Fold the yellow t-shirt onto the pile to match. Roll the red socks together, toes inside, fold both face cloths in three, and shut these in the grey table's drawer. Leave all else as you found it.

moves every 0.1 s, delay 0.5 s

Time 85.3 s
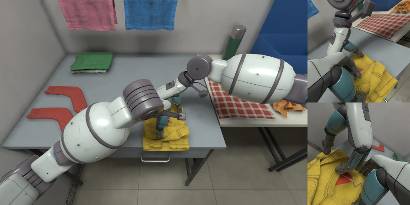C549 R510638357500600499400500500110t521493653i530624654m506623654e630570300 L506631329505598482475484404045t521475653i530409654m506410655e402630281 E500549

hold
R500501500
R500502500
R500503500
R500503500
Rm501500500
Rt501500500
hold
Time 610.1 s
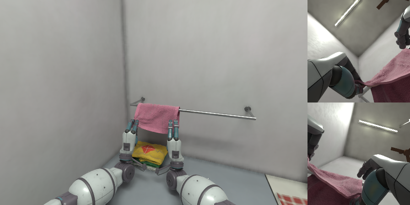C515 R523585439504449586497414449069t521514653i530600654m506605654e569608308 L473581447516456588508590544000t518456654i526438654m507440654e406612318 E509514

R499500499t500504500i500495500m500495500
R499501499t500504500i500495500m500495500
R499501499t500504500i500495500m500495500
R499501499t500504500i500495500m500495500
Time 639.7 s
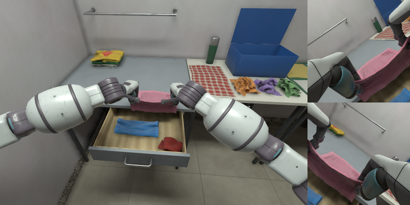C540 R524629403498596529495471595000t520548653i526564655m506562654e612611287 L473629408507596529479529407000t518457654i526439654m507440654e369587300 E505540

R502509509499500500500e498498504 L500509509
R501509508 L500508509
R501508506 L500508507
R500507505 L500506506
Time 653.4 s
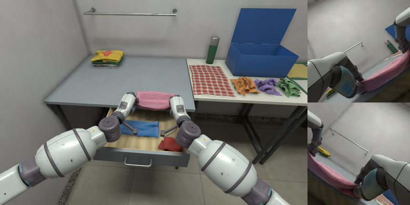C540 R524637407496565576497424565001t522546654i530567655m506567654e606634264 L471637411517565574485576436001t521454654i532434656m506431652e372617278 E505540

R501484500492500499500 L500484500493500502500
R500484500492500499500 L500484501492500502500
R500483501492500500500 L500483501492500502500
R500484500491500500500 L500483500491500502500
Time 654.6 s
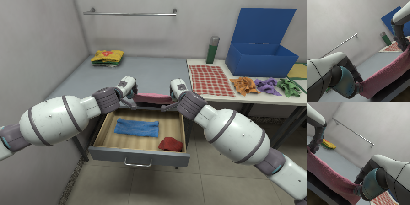C540 R524620406497584554496446584001t522546654i530567654m506567654e613617280 L471620410512584552481554418001t519454653i529434656m506431653e366595292 E505540

R498485496493500500500e499485512 L497484496493500501500
R498485496494500500500 L497486496494500501500t505474490
R497486496494500500500 L497487496494500501500
R496488496494500500500 L497488497494500502500
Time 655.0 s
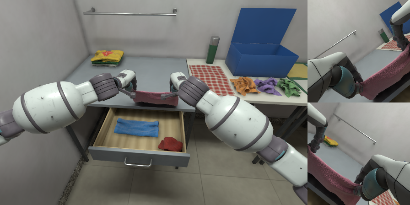C540 R523613404498590544495456590000t522546654i530566654m506567654e612611286 L471613408510590543480544413001t519454653i529434656m506431653e365586296 E505540

R496489496495500499500 L496488497495500502500
R495489497496500499500 L495490497496500501500
R495490497496500500500 L494490497497500501500
R495491497496500500500 L494491497497500501500
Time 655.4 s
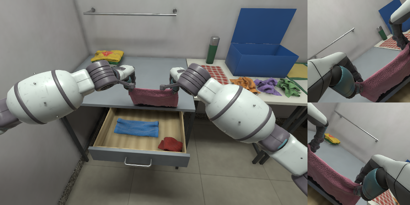C540 R522607402498593536495464593000t522546654i530566654m506567654e612606291 L470608406508593534479535409001t519454653i529434656m506431653e365581299 E505540

R496492497497500500500 L495492497497500501500
R495493497497500500500 L495493497497499500500e497490501
R496494497497500500500 L496493497497500500500e498491501
R497495498
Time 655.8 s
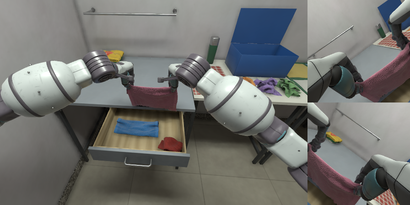C540 R520603400498596529495471596000t522546654i530566654m506566653e609602295 L468603405506596528478529407001t519454653i529434656m506431653e364576300 E505540

L499498500
hold
hold
hold
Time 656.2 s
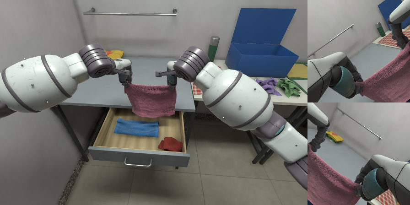C540 R518600399498597525495475597000t522546654i530566654m506566653e608600297 L466600403506597525479526406001t519454653i529434656m506431653e363574300 E505540

hold
hold
hold
hold
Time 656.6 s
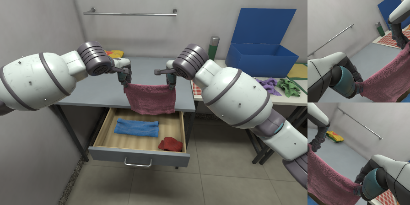C540 R518599398498597524495476597000t522546654i530566654m506566653e607600298 L466599403506597524478524406001t519454653i529434655m506431653e363573300 E505540

hold
hold
hold
hold
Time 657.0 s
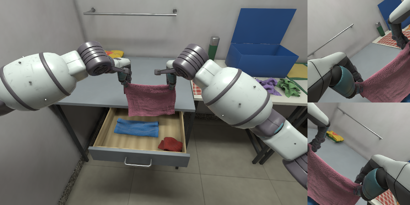C540 R518599398498597524495476597000t522546654i530566654m506566653e607600298 L466599403506597524478524406001t519454653i529434655m506431653e363573300 E505540

hold
hold
hold
hold
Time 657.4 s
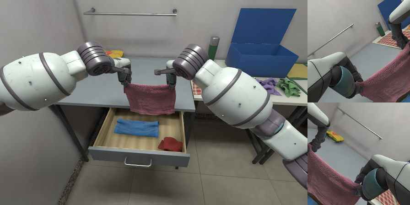C540 R518599398498597524495476597000t522546654i530566654m506566653e607600298 L466599403506597524478524406001t519454653i529434655m506431653e363573300 E505540

hold
hold
hold
hold
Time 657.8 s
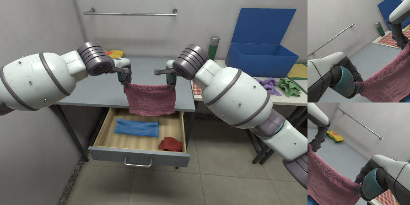C540 R518599398498597524495476597000t522546654i530566654m506566653e607600298 L466599403506597524478524406001t519454653i529434655m506431653e363573300 E505540

hold
hold
hold
hold
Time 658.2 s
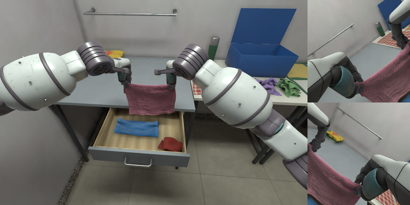C540 R518599398498597524495476597000t522546654i530566654m506566653e607600298 L466599403506597524478524406001t519454653i529434655m506431653e363573300 E505540

hold
hold
hold
hold
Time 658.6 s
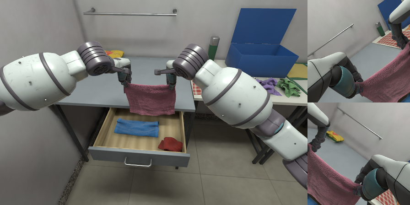C540 R518599398498597524495476597000t522546654i530566654m506566653e607600298 L466599403506597524478524406001t519454653i529434655m506431653e363573300 E505540

hold
hold
hold
hold
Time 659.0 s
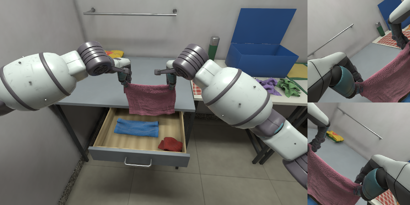C540 R518599398498597524495476597000t522546654i530566654m506566653e607600298 L466599403506597524478524406001t519454653i529434655m506431653e363573300 E505540

hold
hold
hold
hold
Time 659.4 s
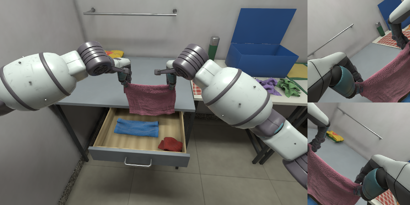C540 R518599398498597524495476597000t522546654i530566654m506566653e607600298 L466599403506597524478524406001t519454653i529434655m506431653e363573300 E505540

hold
hold
hold
hold
